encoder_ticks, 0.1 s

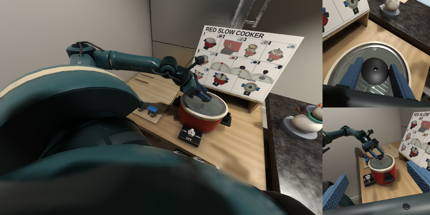R joints 58 26 -12 69 -64 103 -57, 521 -168 341, -17 97 -18, 99 17 0, 110. L joints 66 80 -74 128 -104 32 7, 456 206 187, 59 -57 -58, -69 -72 0, 49. Torso joints 458. Base. Head 50 49. Camera 79 60 504, 42 51 -75, 77 -64 0
2713,2349,1912,2830,1319,3222,1399,110,2801,2963,1201,3507,866,2407,2133,49,458,0,0,2048,2619,2601

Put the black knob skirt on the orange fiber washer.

2713,2349,1912,2830,1319,3222,1399,110,2795,2962,1198,3506,856,2399,2136,38,458,0,0,2048,2619,2601
